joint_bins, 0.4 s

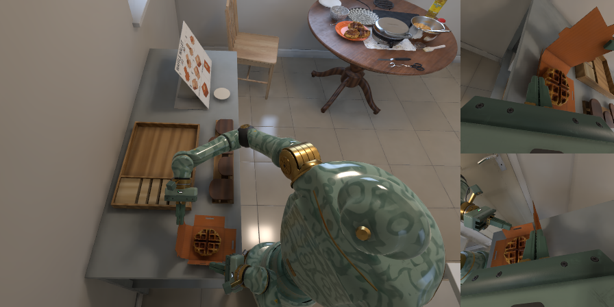R joints 11 57 -5 105 -93 74 -79, 457 -285 145, 34 80 -50, 91 -41 -3, 1. L joints 49 15 -89 111 18 -72 -68, 394 -114 50, 59 -57 -57, -37 -82 44, 1. Torso joints 353. Base. Camera 437 46 1049, -24 -50 -84, -92 38 4

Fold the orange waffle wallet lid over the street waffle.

71 124 164 173 114 83 118 0 128 128 128 128 128 128 128 0 128 128 128 128
